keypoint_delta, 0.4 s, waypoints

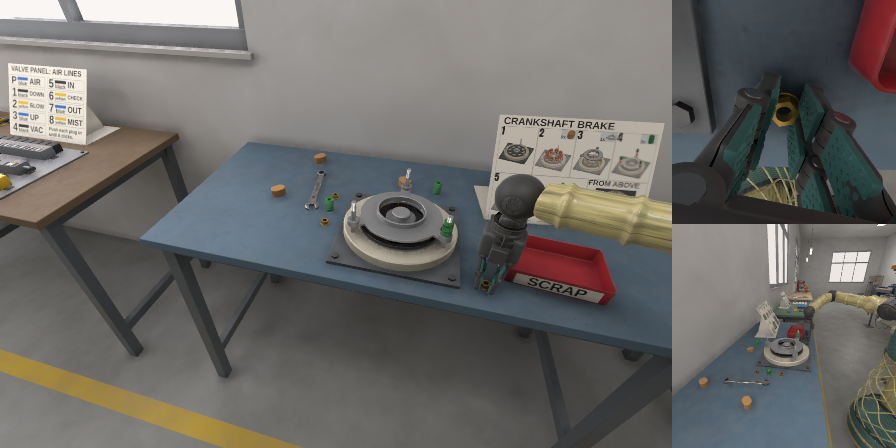R 351 584 521, 1 100 -1, 87 -1 -50, 18. Base. Camera 609, 0 62 78, 100 0 0

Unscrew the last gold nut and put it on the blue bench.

R497507499516499493484500511 B500500500
